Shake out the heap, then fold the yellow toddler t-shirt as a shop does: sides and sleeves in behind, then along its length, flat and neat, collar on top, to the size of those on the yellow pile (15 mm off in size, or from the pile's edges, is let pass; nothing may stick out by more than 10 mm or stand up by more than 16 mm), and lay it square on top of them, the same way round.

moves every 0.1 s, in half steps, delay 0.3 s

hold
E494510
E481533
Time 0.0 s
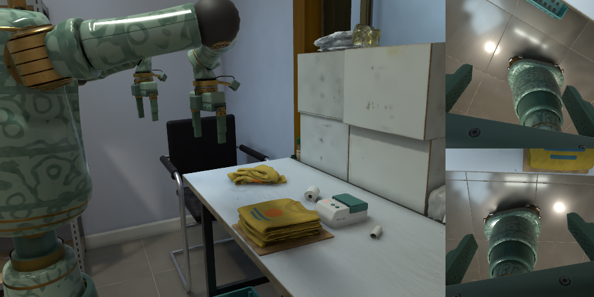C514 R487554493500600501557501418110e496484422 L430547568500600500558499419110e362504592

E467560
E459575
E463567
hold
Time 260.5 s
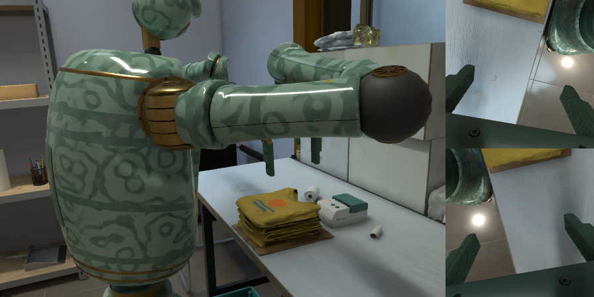C514 R534560434504599509593493536103e549517360 L501559516510599495407508464105e461514582

hold
hold
hold
hold
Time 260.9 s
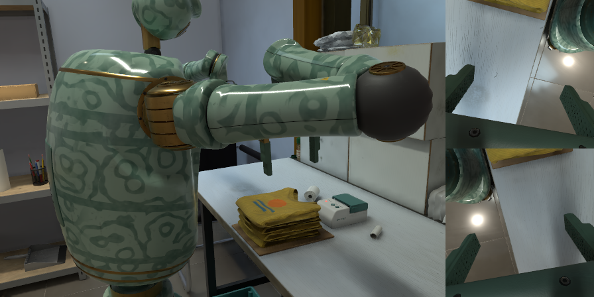C514 R533559432505599510593491536103e548516357 L500558518511599496407508464105e459513583

hold
hold
hold
hold
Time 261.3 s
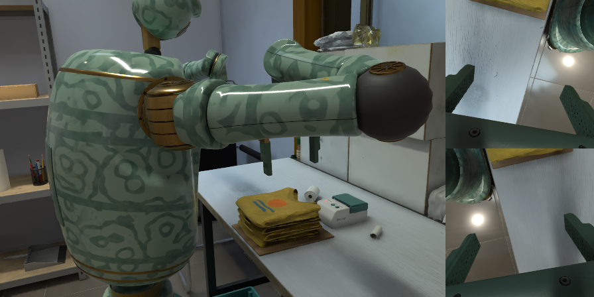C514 R533559432505599510593492536103e548516357 L500558518511599496407508464105e459513583

hold
hold
hold
hold
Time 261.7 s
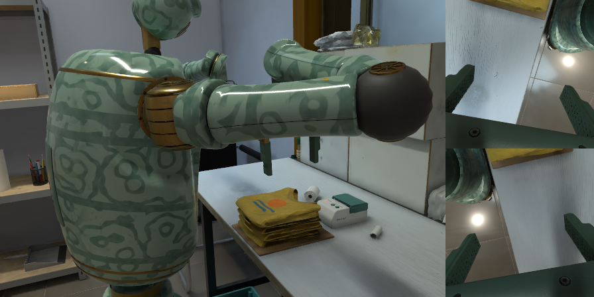C514 R533559432505599510593492536103e548516357 L500558518511599496407508464105e459513583

done
